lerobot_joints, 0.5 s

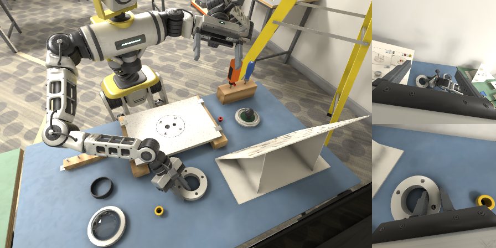R joints 58 26 -73 83 -142 53 38, 599 -66 18, 60 26 -76, 40 -92 0, 29. L joints 77 56 -40 128 69 -67 -128, 462 128 410, 76 -54 -35, -47 -84 26, 110. Torso joints 405. Base. Camera 814 -197 705, -54 34 -77, 53 85 1
{"right_j1.pos": 57.6, "right_j2.pos": 26.4, "right_j3.pos": -72.8, "right_j4.pos": 82.8, "right_j5.pos": -142.2, "right_j6.pos": 53.2, "right_j7.pos": 37.6, "right_grip.pos": 26, "left_j1.pos": 77.2, "left_j2.pos": 55.7, "left_j3.pos": -40.2, "left_j4.pos": 128.0, "left_j5.pos": 69.5, "left_j6.pos": -67.3, "left_j7.pos": -128.5, "left_grip.pos": 100, "t1.pos": 405.2, "forward.pos": 0.0, "left.pos": 0.0, "turn_left.pos": 0.0}

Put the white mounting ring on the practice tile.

{"right_j1.pos": 62.8, "right_j2.pos": 33.5, "right_j3.pos": -71.9, "right_j4.pos": 95.5, "right_j5.pos": -132.2, "right_j6.pos": 58.1, "right_j7.pos": 31.1, "right_grip.pos": 17, "left_j1.pos": 77.1, "left_j2.pos": 55.8, "left_j3.pos": -40.2, "left_j4.pos": 128.2, "left_j5.pos": 69.4, "left_j6.pos": -67.2, "left_j7.pos": -128.4, "left_grip.pos": 100, "t1.pos": 406.0, "forward.pos": -0.1, "left.pos": -0.1, "turn_left.pos": 0.0}
